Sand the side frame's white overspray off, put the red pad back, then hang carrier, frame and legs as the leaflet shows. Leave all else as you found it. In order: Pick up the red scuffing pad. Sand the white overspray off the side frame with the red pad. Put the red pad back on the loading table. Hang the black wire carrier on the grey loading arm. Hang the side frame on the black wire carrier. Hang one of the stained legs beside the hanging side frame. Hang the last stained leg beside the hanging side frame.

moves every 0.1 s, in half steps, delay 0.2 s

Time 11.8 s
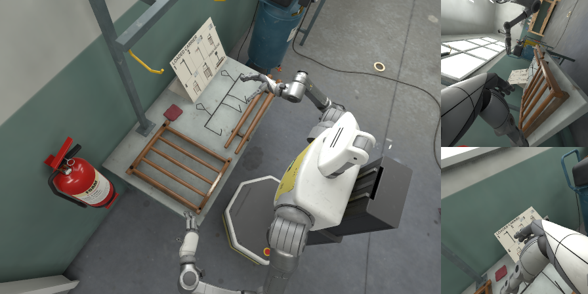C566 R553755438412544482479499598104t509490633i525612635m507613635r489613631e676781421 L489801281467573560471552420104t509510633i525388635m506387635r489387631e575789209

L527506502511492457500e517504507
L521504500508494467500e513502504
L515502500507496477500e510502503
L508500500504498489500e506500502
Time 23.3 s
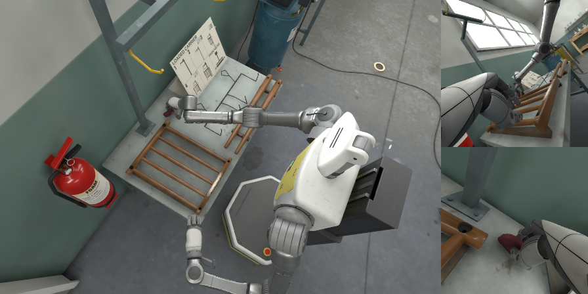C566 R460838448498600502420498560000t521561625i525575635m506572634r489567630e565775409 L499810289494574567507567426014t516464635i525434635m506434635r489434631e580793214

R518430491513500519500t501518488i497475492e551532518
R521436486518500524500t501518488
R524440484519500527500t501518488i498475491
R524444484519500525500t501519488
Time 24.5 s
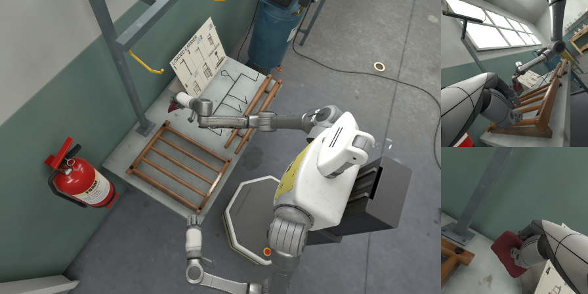C566 R466811443470593522426463556000t521561626i525574636m506570635r489564630e587789411 L499810289494574567507567426014t516464635i525434635m506434635r489434631e580793214

R521490454502484507500t501520487r500497499 L504516520494508500500
R532484432501474509500t501520487r500496499 L506522527492512500500
R537482415503468511500t501520487e563522507 L507524530492514500500e470508509
R542480406502466513500t501520487r500501500e565520508 L507526532491514501500
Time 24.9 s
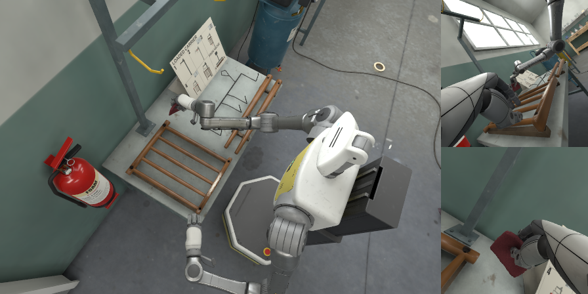C566 R469810436466592520422460549000t521561626i525574636m506570635r489565630e594793411 L499813292497576565504565424014t516464635i525434635m506434635r489434631e577793215

R543480402502466513500t501520487r500504501e561516507 L505526531489512501500
R543480404502464513500t501520487r500503501 L504528526490510499500
R541482404502464513500t501520487r500498499 L504526522494508500500
R541484402501464511500t501520487r500496499 L504522514496506501500
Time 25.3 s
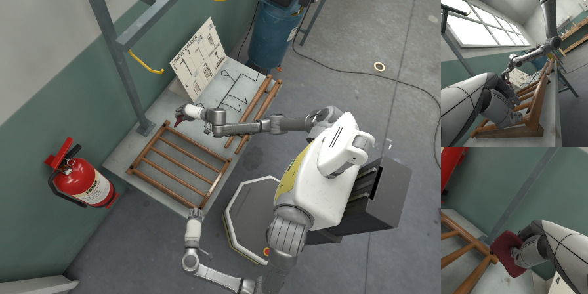C566 R477805416453587513417451527000t521561626i525574635m506570635r489566631e608796412 L501819298503581559496559420014t516464635i525434635m506434635r489434631e571794217

R541488402501464511500t501520487r500497499 L505518506
R541492404501464511500t501520487r500500501 L503518503
R541496404499462510500t501520487r500503501 L503520503
R541500404497462510500t501520487r500503501 L503520503t499504501
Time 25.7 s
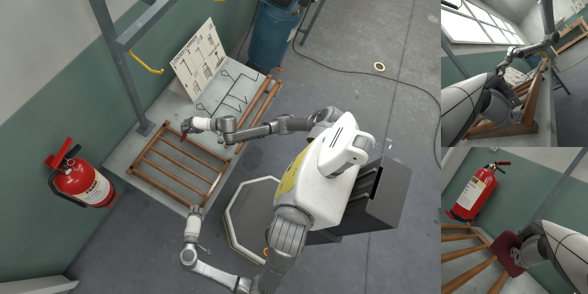C566 R485802394444583501417444504000t521561626i525574635m506570635r489563630e617798414 L501824300505582557493557418011t517461634i525434635m506434635r489434631e569795218

R541500404497464510500t501520487r500503501 L503512503
R541506404498464508500t502520487r500499500 L502508501t500501500
R539510403498462508500t502520487
R536514404496462507500t502520487r500500499 L502506501
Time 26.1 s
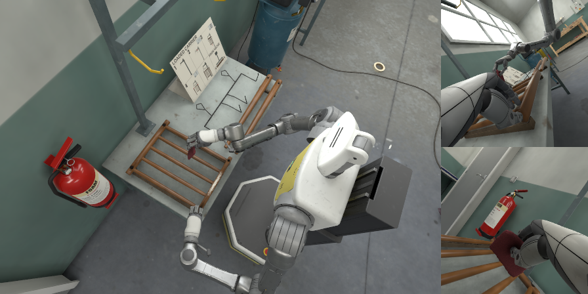C566 R494802372440578485423438483000t521561626i525574635m507570635r489567631e622797416 L501827300505582557493558419015t516465635i525434635m506434635r489434631e570796219

R538518405496464505500t502520487r500502500 Lt500499500
R538520405496464505500t502520487r500501500 Lm500502501
R536520404496462505500t502520487r500496499
R536522406494462505500t502520487
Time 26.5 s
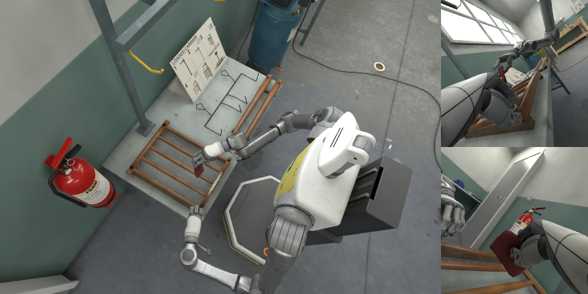C566 R502805351442575468433434465000t521561626i525574635m507570635r489567631e621795419 L501827300505582558493558419016t516465635i525434635m506433635r489434631e570796219

R535524408497464503500t502521487r500498499
R536526411499466502500t502521487r500503501
R534528425503470499500t502521486i497474490r500503501 Lm500502501
R525532462509480490500t502521486i497473490m499488495r500499500
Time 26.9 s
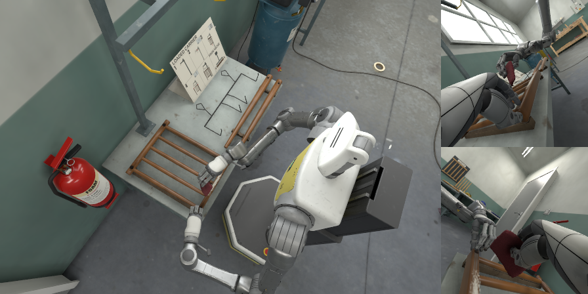C566 R509810330450573453447431450000t521561627i525574636m507570635r489564630e614793421 L501827300505582558493558419015t516465635i525434635m506433635r489434631e570796219

R514534496516490484500t502521486r500497499
R507528511518496483500t502521486
R507522513519500485500t502521486r500501500e459466529 Lm500503500
R505516510517500486500t502521486e459468525
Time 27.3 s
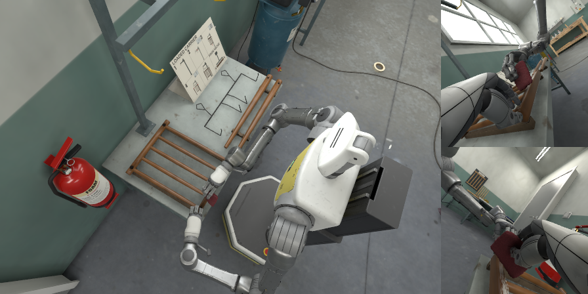C566 R514817323460578452450438440000t521561627i525574636m506570635r489564630e607789424 L501827300505582558493558419015t516465635i525434635m507434635r489434631e570796219

R504512508515500486500t502521486r500501500e460472519
R504510508517500486500t502521486r500498500
R502510507516500488500t502521486r500497499
R502510507514498488500t502521486r500499500
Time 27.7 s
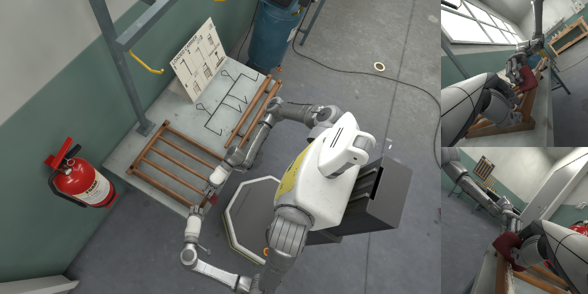C566 R516821325470588464443453433000t521561627i525574636m506570635r489565630e597782430 L501827300505582558493558419015t516465635i525434635m507434635r489434631e570796219

R504510508514498490500t502521486r500503501
R504510508512500489500t502521486r500503501
R505510506511500491500t502521486
R502508507511500491500t502521486r500499499
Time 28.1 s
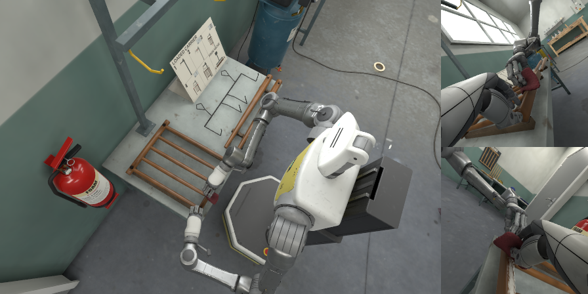C566 R517824327478594473440465428000t521561627i525574636m506570635r489565631e590776432 L501827300505582558493558419015t516465635i525434635m507434635r489434631e570796219

R504508508509500492500t502521486r500498499
R503508505506500495500t502521486r500497499
Rt502521486r500497499 Lm500504500
Rt502521486r500498500
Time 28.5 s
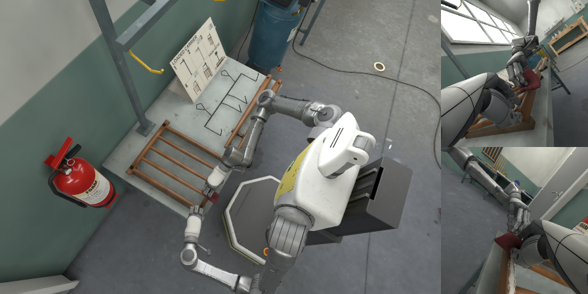C566 R517824328483596479439473426000t521561627i526574636m506571635r489564630e586773433 L501827300505582558493558419015t516465635i525434635m507434635r489434631e570796219

Rt502521486r500500501
R504508508503502499500t502521486r500501501
R512508523505502497500t502521486r500504501
R523508541506500495500t502521486
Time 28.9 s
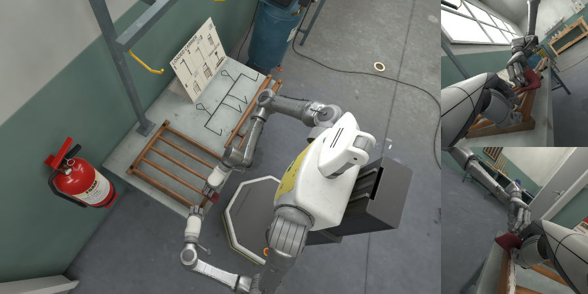C566 R518824329483596479439473426000t521561627i526574636m506571635r489563631e586773433 L501827300505581558493558419015t516465635i525434635m507434636r489434631e570796219

R533508561506500495500t502521486r500501500
R541508576506500495500t502521486r500496498
R544508581506502494500t502521486r500495498
R544508581506502494500t502521486
